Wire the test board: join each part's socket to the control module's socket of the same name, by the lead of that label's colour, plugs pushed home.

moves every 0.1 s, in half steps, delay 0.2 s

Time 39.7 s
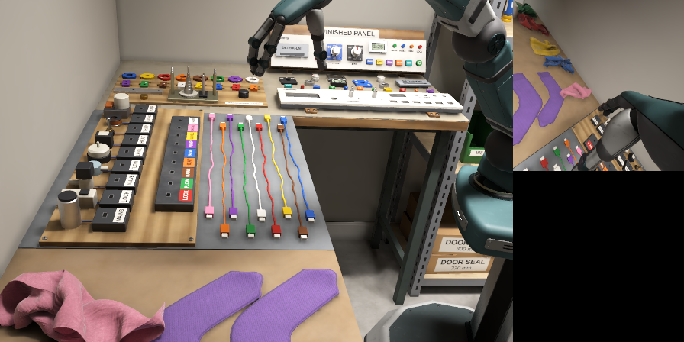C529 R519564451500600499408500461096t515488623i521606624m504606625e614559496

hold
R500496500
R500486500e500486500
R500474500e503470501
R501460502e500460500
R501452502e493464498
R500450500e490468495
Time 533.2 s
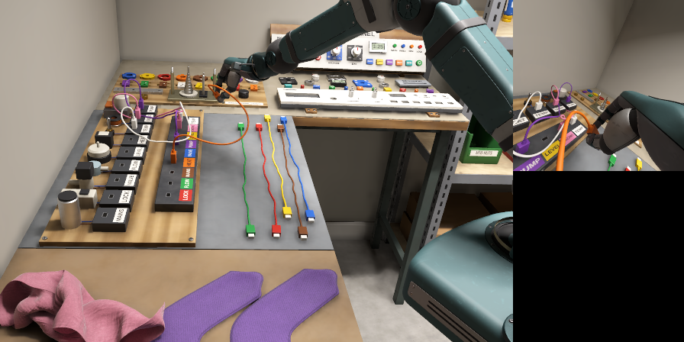C529 R482615548449585513474470592005t515533624i516561625m507545563e569540457

R434502488476516545500
R423514481475514543500
R412532470477508541500
R408548464480504533500
R412558464483500523500
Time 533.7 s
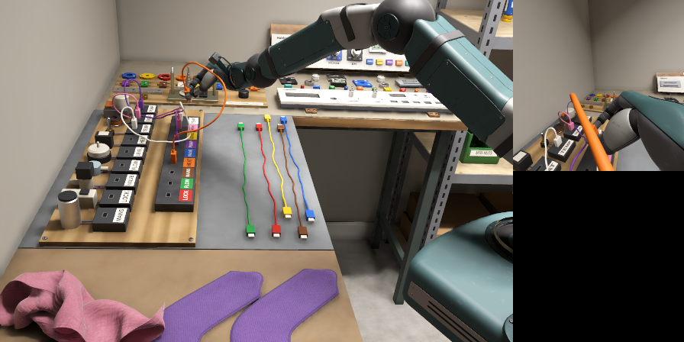C529 R464615545423563507497485599005t515533624i516561625m507545563e562547457

R421566471490496514500
R432568482496496508500
R444556493500496504500
R456538497501496502500
R467520497
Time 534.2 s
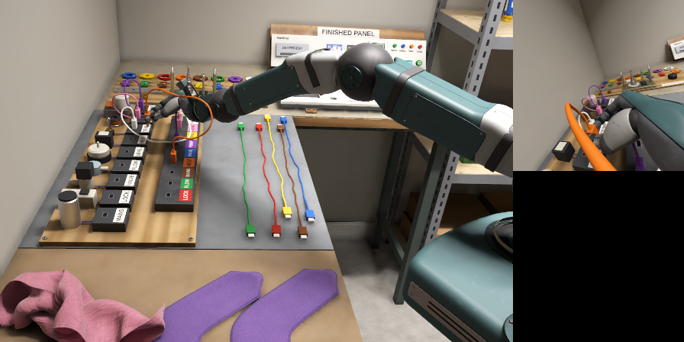C529 R440631537412548499498498600005t515533624i516561625m507545563e549575457

R476510498500498500500t501511497i502489497
R481504501t500507498i501493498
R487502500t500505499i501495499
R493500498i501494498m500500501
hold
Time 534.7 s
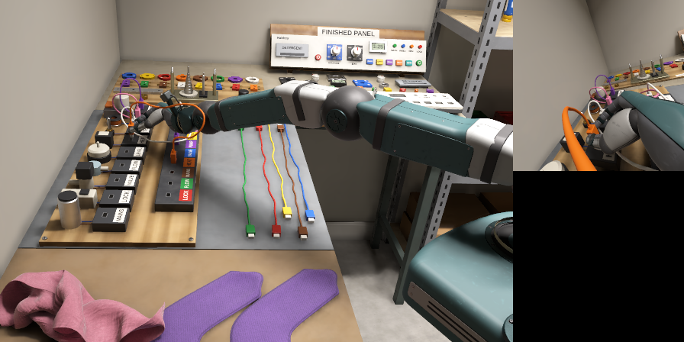C529 R432635536412547497495498600005t515533624i516561625m507545563e548589457

Rt501506498m500499501
hold
R501500502498500501500
R503504501496502500500
R505506502494502500500
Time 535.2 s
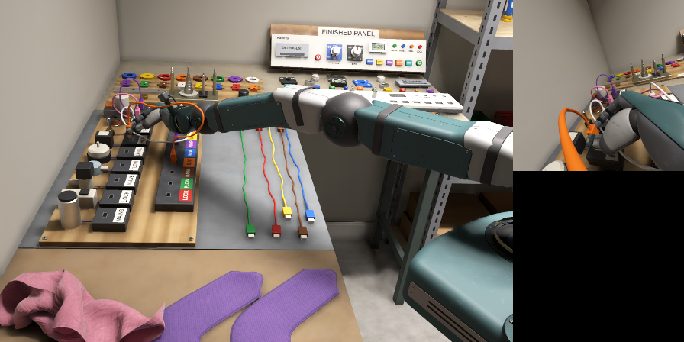C529 R432635536412547497495498600005t514532624i516561625m507544564e547589457

R505506502
R503506501
R500506500
R500504500500500500500
R500504500499500498500
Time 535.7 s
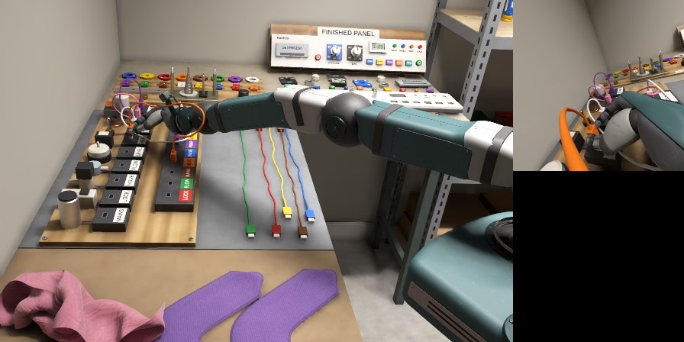C529 R432637536412547496497501600005t514532624i516561625m507544564e548590457

R500504500
hold
R500506500t501508498i500493498
Rt502510498i501492498
Rt501511497i501491497m500501499
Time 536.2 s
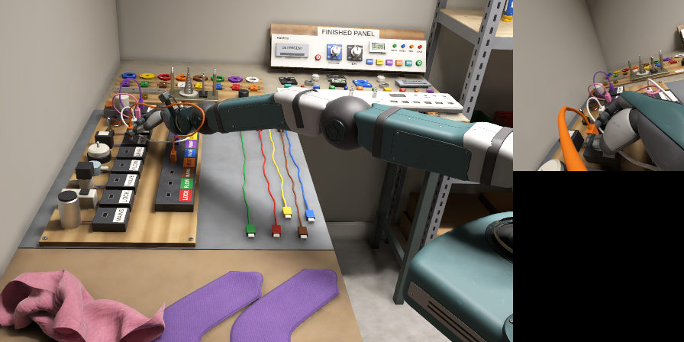C529 R432637536412548496496501600005t515532624i516561625m507544564e548591457

Rt501512497i502489497
Rt501513496i502487496
R497504497t501514496
R497502497
R499500498
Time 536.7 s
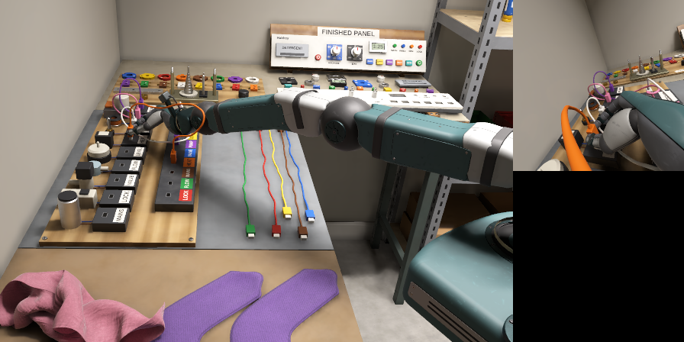C529 R432637536412548496496501600005t516533624i516561625m507545563e548591457

R502498499
R499498498500500500500
Rt501509497i502490497
R499500498t501505498i501494498
R501502497
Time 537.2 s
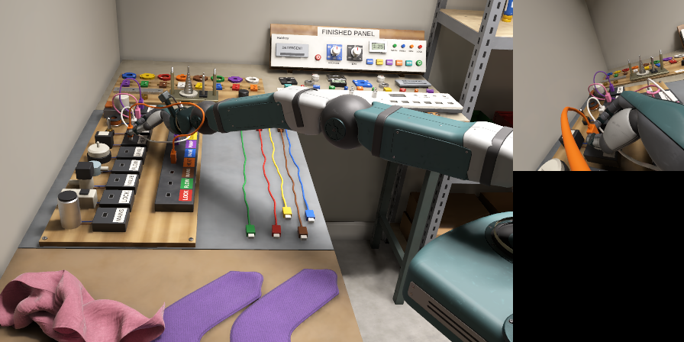C529 R432637536413548496496501600005t515534624i516561625m507545563e548590457

R500504500m500499501
hold
R500504500t501507498
Rt501508498i501492498
Rt500510498i501491498m499501499
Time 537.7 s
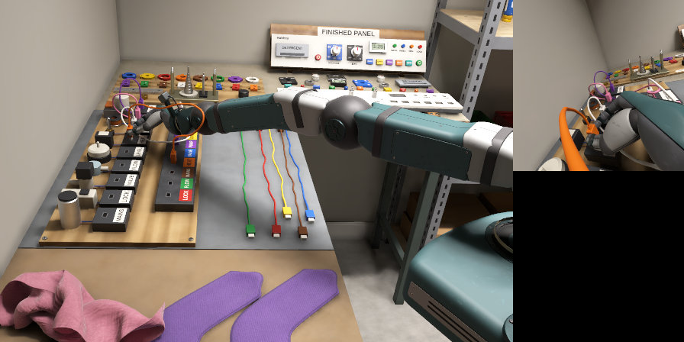C529 R432637536412548496496501600005t515533624i516561625m507544564e548590457

Rt500511497i501489497
R500504500t501512496i502488496
Rt501515495i502485495
R500506500i502484494
R501508502t501516495
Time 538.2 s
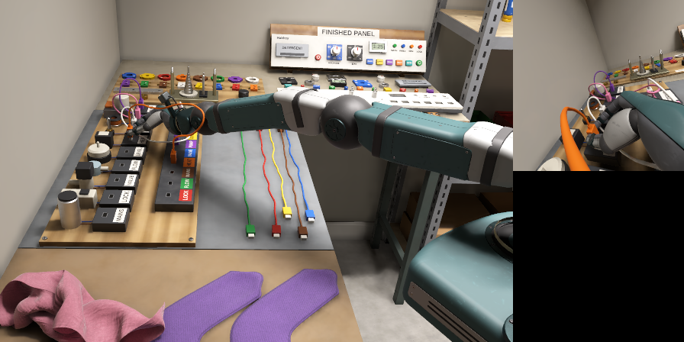C529 R432637536412548496496501600005t515533624i516561625m506545563e548590457

R501510502
R499510498
R500512500
R501512502
R499514498
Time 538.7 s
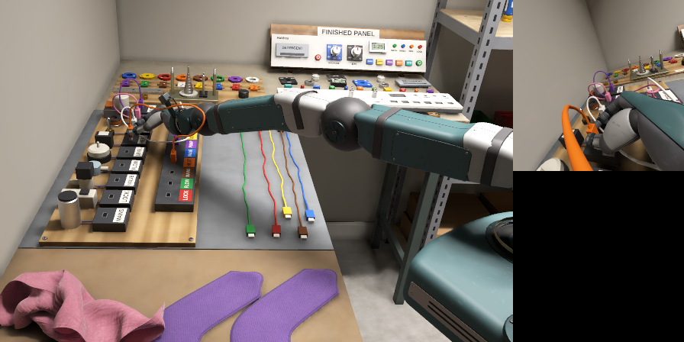C529 R432638536412548496496501600004t516534624i515561625m506545563e548591457

R499514496
hold
R499514498499500498500
Rt498515495i503484494
hold
hold
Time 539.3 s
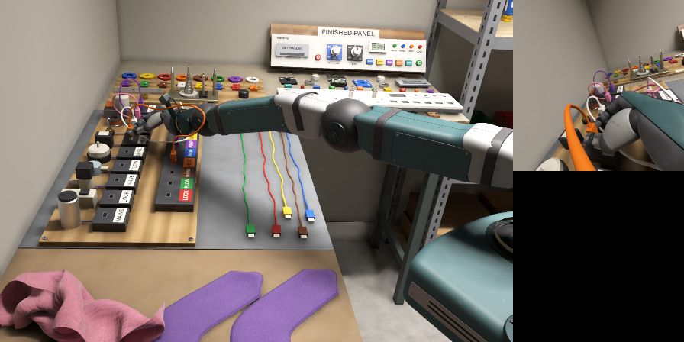C529 R432638536412548496496501600004t517534624i515561625m506545563e548592457

Rt499518494i503481493
Ri503480492
R499514496t498518493
R500514494
R501514497
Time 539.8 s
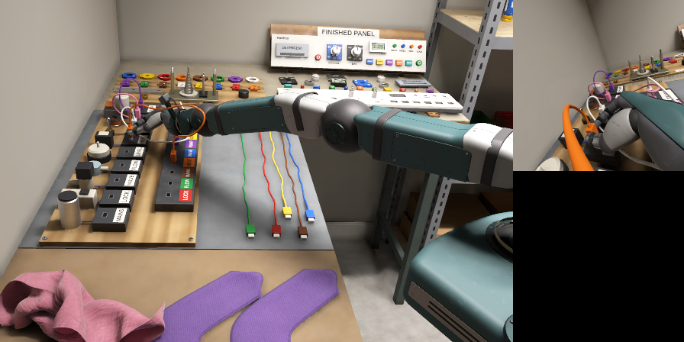C529 R432638536412548496496501600004t517534624i517561625m506545563e548592457

R501512502
hold
R499512498
R499512498
R500512500
